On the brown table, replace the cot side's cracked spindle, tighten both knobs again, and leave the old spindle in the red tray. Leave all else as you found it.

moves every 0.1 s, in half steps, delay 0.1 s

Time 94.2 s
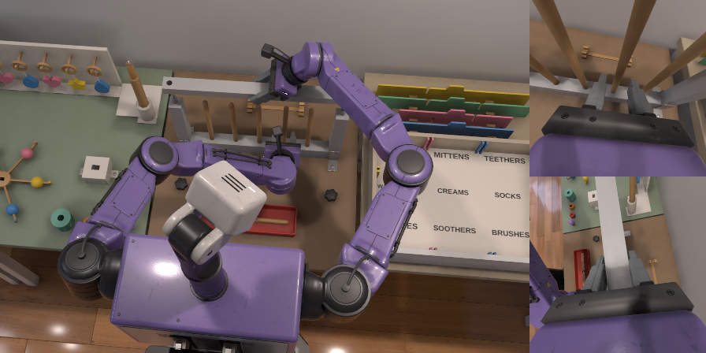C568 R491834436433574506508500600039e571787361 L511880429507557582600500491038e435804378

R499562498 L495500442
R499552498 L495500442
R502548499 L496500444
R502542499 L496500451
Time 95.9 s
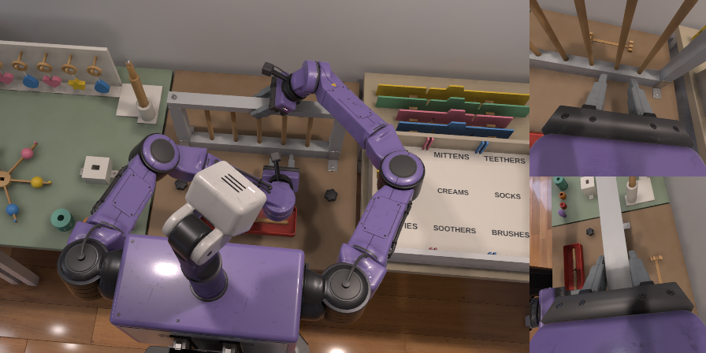C568 R491850437433574506508500600039e569794362 L509880413507557582600500491038e436802378

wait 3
R500498500500500500519 L489500499497504503500
L478500497493508504500
R503488497 L456500496488516508500
R509476495 L436502492483522512504
R520444496 L415504491477530518500
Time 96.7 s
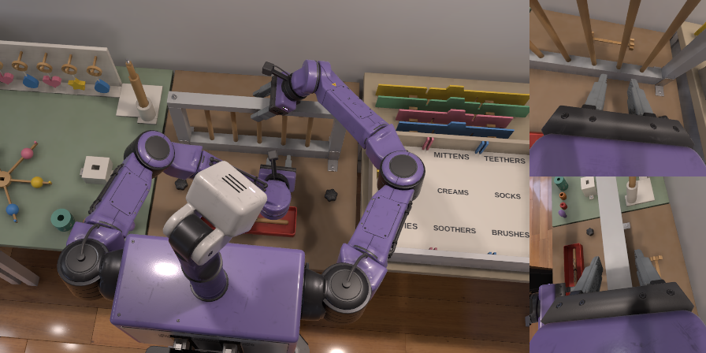C568 R492849436433574506508500600058e570793361 L505880413510561578599503485038e428799381

R529420492 L401504489473534522500
R544414473500504494500 L395504489472536522500
R556430445497506486500 L394504487470536523504
R567460410494508475500 L394504485470538523500
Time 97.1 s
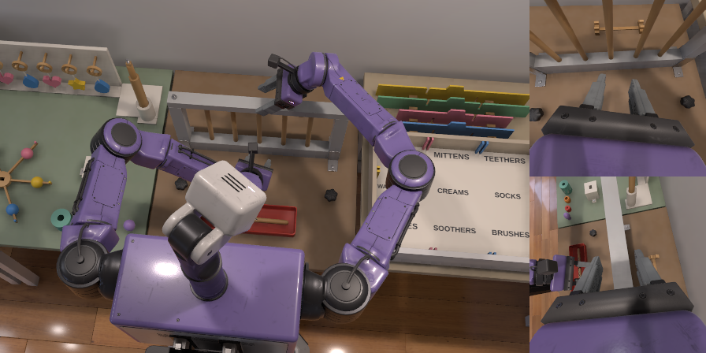C568 R497836434435575507510499600058e577786357 L489881411516574566593511465047e408792384

R576486386492510469500 L393504483470538523500
R581502371492512463500 L391504484470538523500
R583512369492512463500 L390504486470538523504
R583530382490512463500 L390502486469538521500
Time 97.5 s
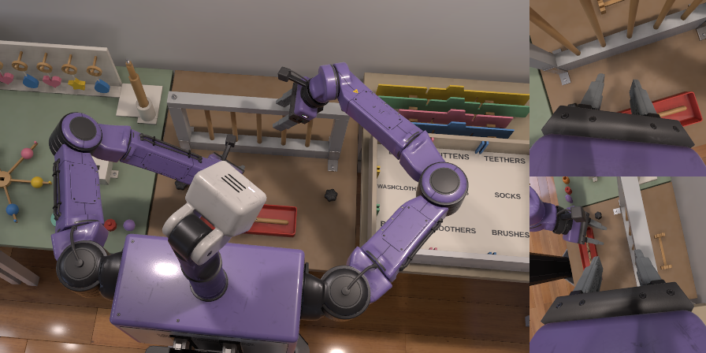C568 R510833415450586508516501599058e590778343 L470881409518586548581515443051e391784381

R581552401490512463500 L388502487469538521500
R577584434490512465500 L390502486470538523500
R573610461492510469497 L392504488472536522503
R570632481492510471500 L404510490472534522500
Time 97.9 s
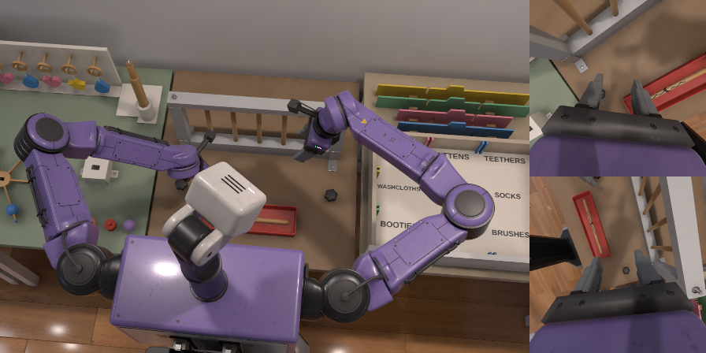C568 R523843400469595506524501597057e596778335 L451882406515595528564513424053e379775376

R568640490493510473500 L415520493473532520500
R567640492492508471500 L437532496477528518500
R568640494493508473500 L458544499482524515500
R565638493495508472500 L479556501485520513500
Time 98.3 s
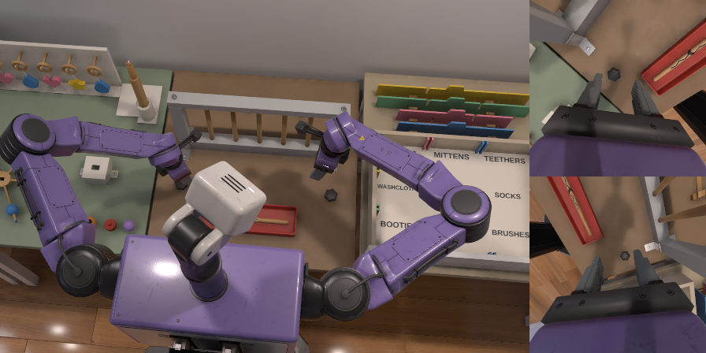C568 R535866398485599503529502596055e595782338 L438885405508599512548507412053e378774375

R561638494496508476500e480546530 L491562505487518511500e525522517
R547632495498506482500e478552529 L497562505487516511500
R528622497498504488500e475558527 L497554505488514508500
R514594497e478548522 L499542504492510507500
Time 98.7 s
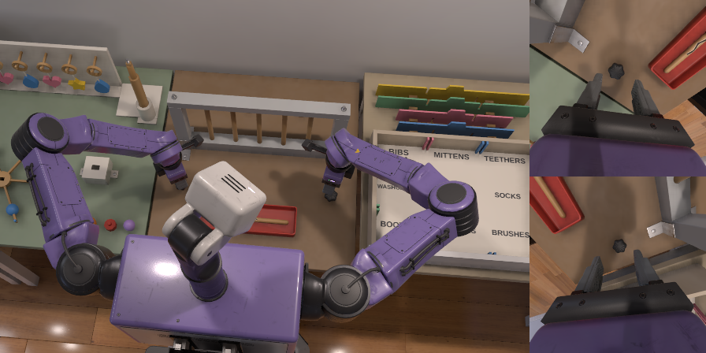C568 R544887397497600501533501594055e592788342 L436894406503600504539503408053e383778378

R504566499e482532516 L499528503495506504500
R500534500
hold
hold
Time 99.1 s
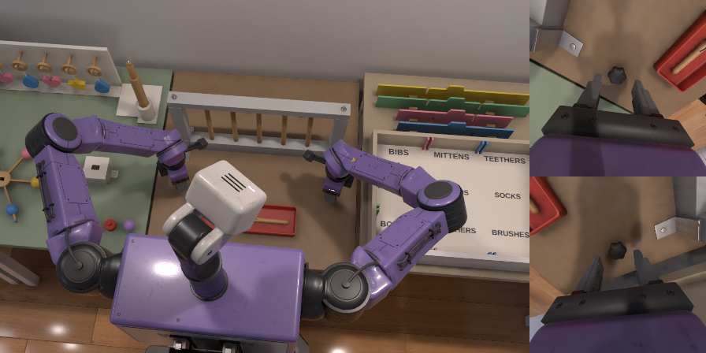C568 R545901397500600500534500594055e589795345 L436900406500600500534500406053e387783380

L500500500
hold
hold
R500508500500500500497 L500510500
R500518500500500500494 L499522498500502500496
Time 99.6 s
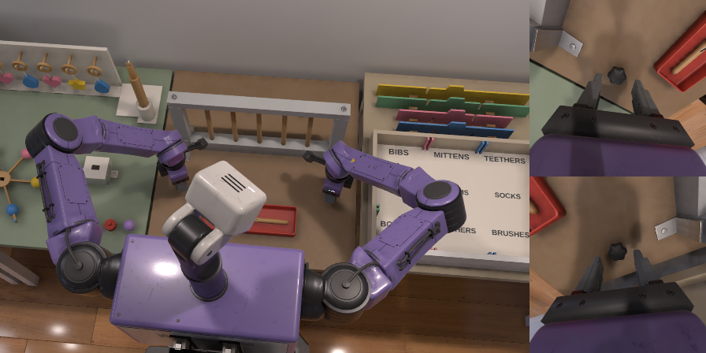C568 R545901397500600500534500594054e589795345 L436900406500600500534500406053e387783380

R500538500 L497540499
R498550501 L498550501
R498550501 L498548501500502500500
R498536501 L498538501
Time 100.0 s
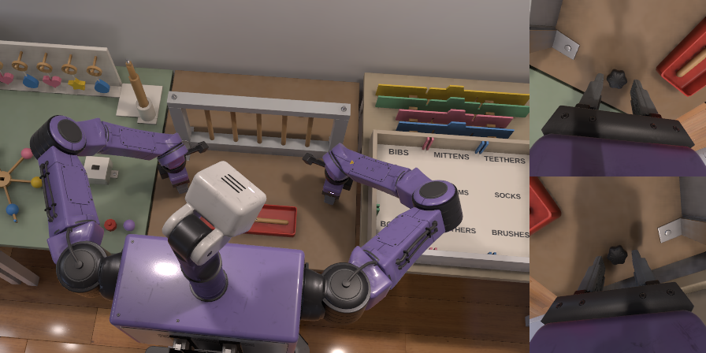C568 R545907397500600500534500594049e586799347 L436907406500600500533500406049e389788381

R500520500 L498522501
hold
hold
hold
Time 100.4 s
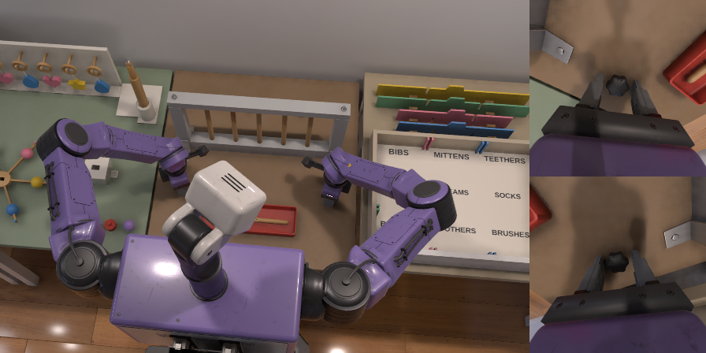C568 R545911397500600500534500594049e585800348 L435911406500600500533500405049e390790381

R500500500499500498471 L500500500500500500471
hold
hold
hold
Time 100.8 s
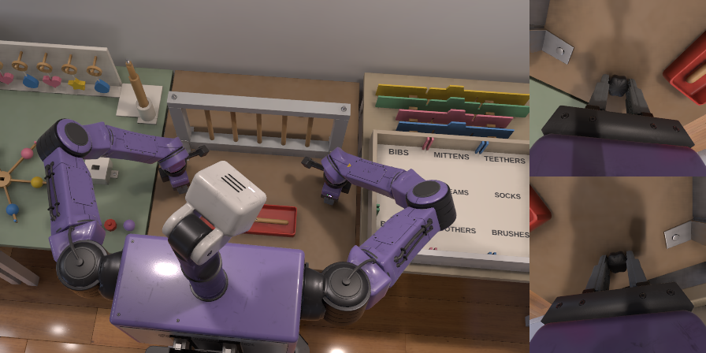C568 R545911397500600500534500594032e585800348 L435911406500600500533500405032e390790381

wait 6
R500484500 L500480500
R499464498500498500500 L500458500500494500500
R501430496500488500500 L501424496500462500500
R501400489500476500500 L499402490500426500500
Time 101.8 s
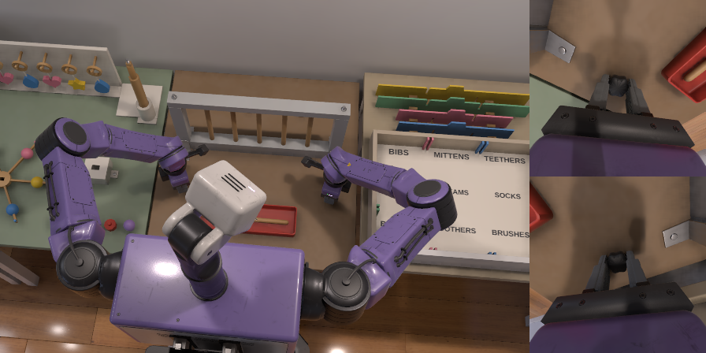C568 R545907397501600500533500594032e587797347 L435907406500600500534500406032e388786380

R499374485500462500500 L499386485500394500500
R498362482498454501500 L499382484500380500500
R498360482498448501500e532432458 L499378484500370500500
R498362482497448499500e528440457 L499376485500366500500
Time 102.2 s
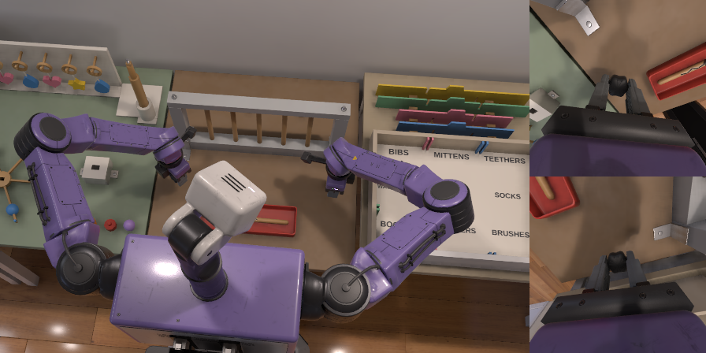C568 R545887395500600501512499599032e593785341 L435888404500600500581500442032e379774376

R497364486497450499500 L498376488498366501500
R499362490497452499500 L499374490498368501500
R500360494498452501500 L499372492498368501500
R499358498498452501500 L501370496500368500500
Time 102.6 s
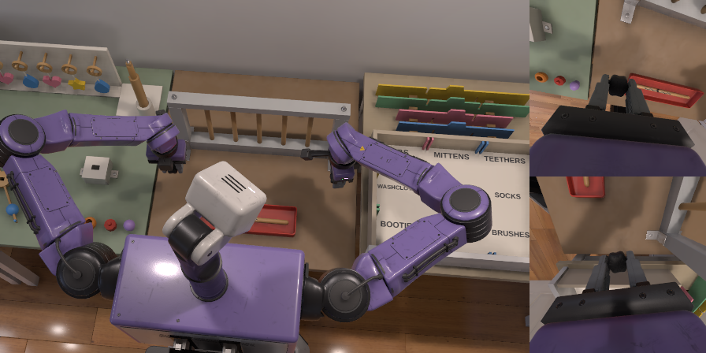C568 R545863392500600500483500599032e597775333 L435867402500600500599500516032e372765369

R501360502500452500500 L499368498500366500500
R501368510499452498500 L501368502500366500500
R503392533499454498500 L501380515498368501500
R505422558497456499500 L503398535498368501500
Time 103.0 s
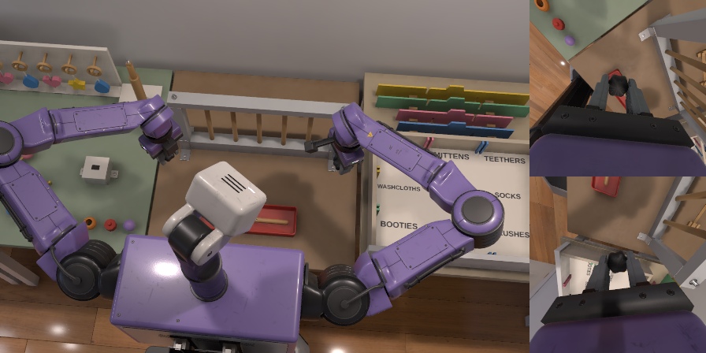C568 R545840393500600501456499590032e597767329 L435844402500600501558499581032e367757362

R507458590498458501500 L506432574497370499500
R512486616498460501500 L509464609499370498500
R514504635500460500500 L512490635500372500500
R515512638502462499500 L511506646500374500500
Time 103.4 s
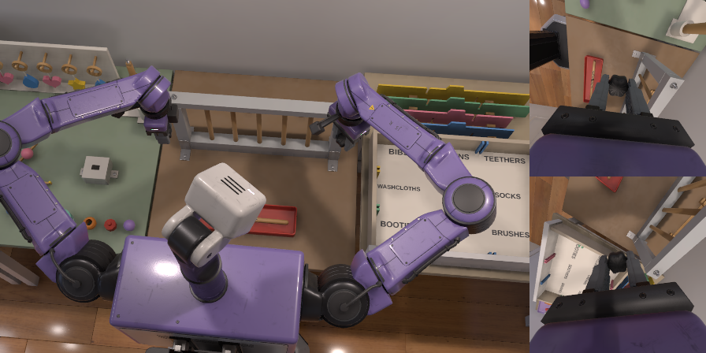C568 R547832408500600499435501576032e588763340 L436833414500600500485500599032e374756366

R511514627502464499500 L512512644502380499500
R510518606502470499500 L510516630502392499500
R506518568502480499500 L507518589503426501500
R505518534 L502520544
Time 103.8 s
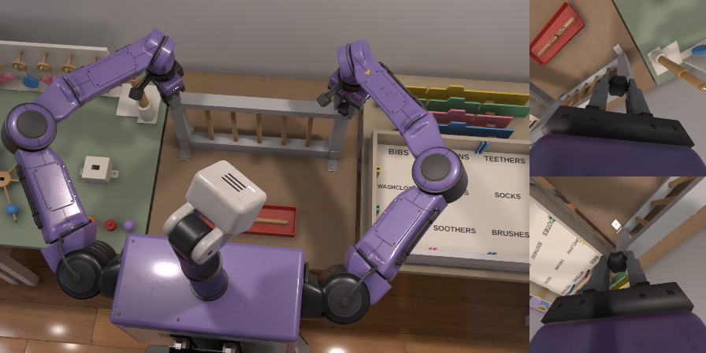C568 R549835429500600499421501562032e577765353 L438835438500600499426501567032e388761375

L500514513
hold
L499500498502500499500
hold
